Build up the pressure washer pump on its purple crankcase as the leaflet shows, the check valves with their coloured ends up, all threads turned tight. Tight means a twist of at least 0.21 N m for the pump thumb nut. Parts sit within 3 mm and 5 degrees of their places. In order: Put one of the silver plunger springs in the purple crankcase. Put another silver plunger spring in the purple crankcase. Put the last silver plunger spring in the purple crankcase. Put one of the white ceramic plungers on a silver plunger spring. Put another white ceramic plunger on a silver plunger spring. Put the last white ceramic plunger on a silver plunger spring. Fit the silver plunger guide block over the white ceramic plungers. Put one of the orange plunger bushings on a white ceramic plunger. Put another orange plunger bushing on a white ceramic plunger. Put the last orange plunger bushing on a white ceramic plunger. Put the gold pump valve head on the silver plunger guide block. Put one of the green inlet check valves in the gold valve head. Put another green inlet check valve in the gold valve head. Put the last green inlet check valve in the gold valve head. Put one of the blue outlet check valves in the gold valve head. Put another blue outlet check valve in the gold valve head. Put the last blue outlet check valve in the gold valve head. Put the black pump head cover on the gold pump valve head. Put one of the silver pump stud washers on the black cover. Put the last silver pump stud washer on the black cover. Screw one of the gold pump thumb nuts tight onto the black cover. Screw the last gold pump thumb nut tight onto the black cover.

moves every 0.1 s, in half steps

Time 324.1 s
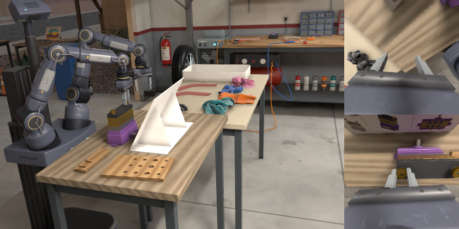C519 R432640705500600500463500407026e360564677 L449639767500600500410500457074e375558777

R496500500500610500500e487504537
R496500500500612500500
R496500500500610500500
R496500500500608500500
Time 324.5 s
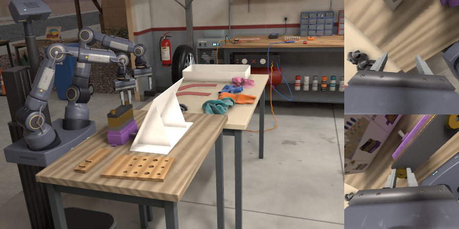C519 R432640705500600500406500465026e357564684 L449639767500600500410500457074e375558777

R497500498500604500500
R497500498500578500500
R497500498500550500500
R497500498500538500500
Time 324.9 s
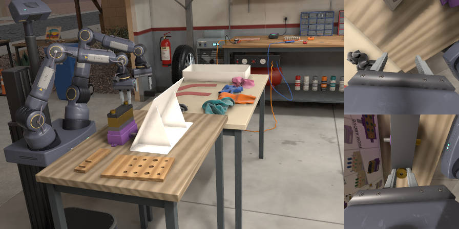C519 R432640705500600500403500523026e356566689 L449639767500600500410500457074e375558777

R497500498500534500500
R497500498500534500500
R498500499500534500500
R498500499500536500500
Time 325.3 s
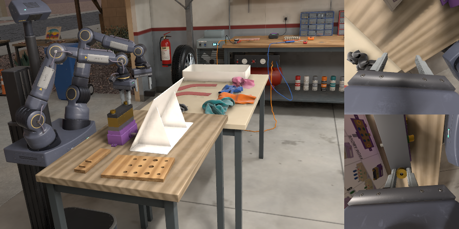C519 R432640705500600500412500547026e356566691 L449639767500600500410500457074e375558777

R498500499500534500500
R498498499500496500500
hold
hold
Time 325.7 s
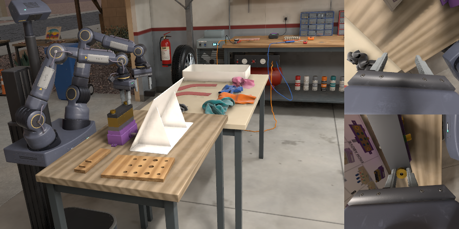C519 R432640705500600500415500553026e356567692 L449639767500600500410500457074e375558777

hold
hold
R498498499500504500500
R497498498500512500500
hold
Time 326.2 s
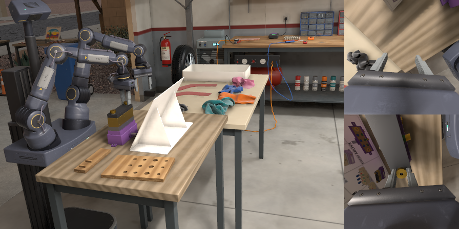C519 R432640705500600500417500556026e356567692 L449639767500600500410500457074e375558777

R497498498501506498500
hold
hold
R498498499500502500514
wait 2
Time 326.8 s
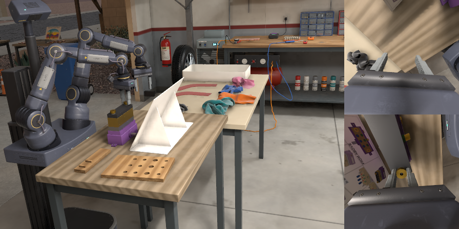C519 R432640705500600500417500556026e355567692 L449639767500600500410500457074e375558777

hold
hold
R497500498
hold
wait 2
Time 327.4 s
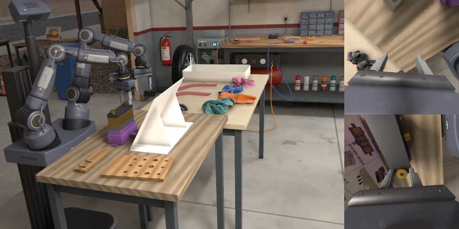C519 R432640704500600500418500557040e355567692 L449639767500600500410500457074e375558777

R497480498
R494460494
R489456475
R481464454
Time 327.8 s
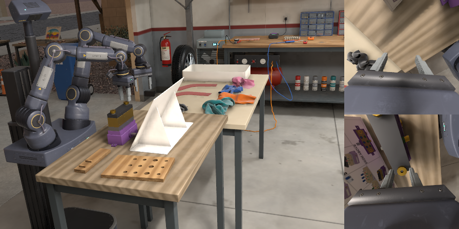C519 R431634702500600500418500557040e354565690 L449639767500600500410500457074e375558777

R470476426500498500500
R463484406500496500500
R460490395500494500500
R459496394500494500500
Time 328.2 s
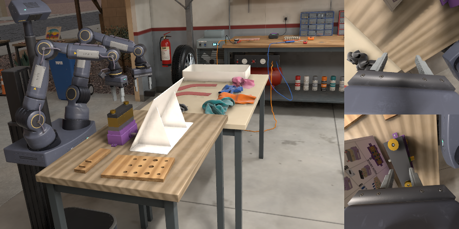C519 R424630684500600501416500555040e347559679 L449639767500600499410500457074e375558777

R456502390500494500500
R457506393499494502500
R458510391497496501500
R459514394498496499500e472490453
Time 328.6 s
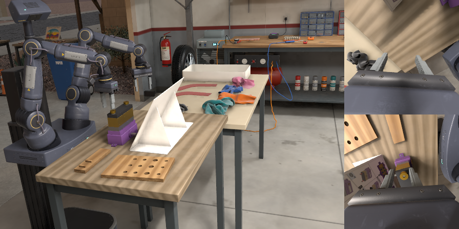C519 R416631660500600500414500551040e339554666 L449639767500600499410500457074e375558777

R461516405500496500500
R468516418500496500500
R478516440500496500500
R486516466
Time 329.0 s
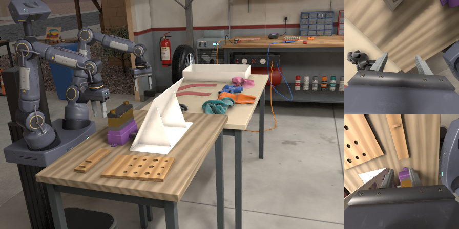C519 R409635643500600501413500549040e336553658 L449639767500600500410500457074e375558777

R491510483
R496502495
hold
hold
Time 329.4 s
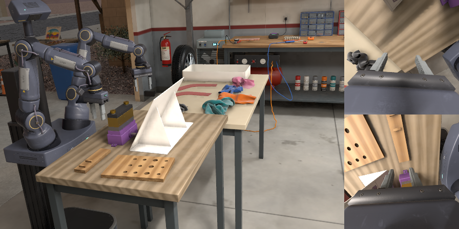C519 R408637641500600501412500548040e336553657 L449639767500600500410500457074e375558777

hold
hold
hold
hold
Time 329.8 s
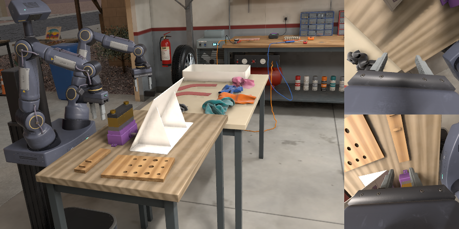C519 R409637641500600500412500548040e336554657 L449639767500600500410500457074e375558777

hold
hold
hold
hold
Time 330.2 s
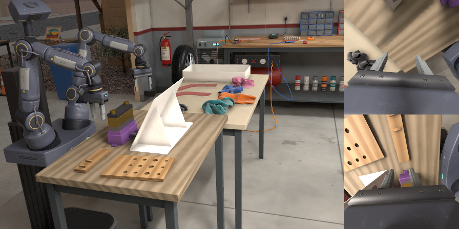C519 R409637641500600500412500548040e336554657 L449639767500600500410500457074e375558777

done
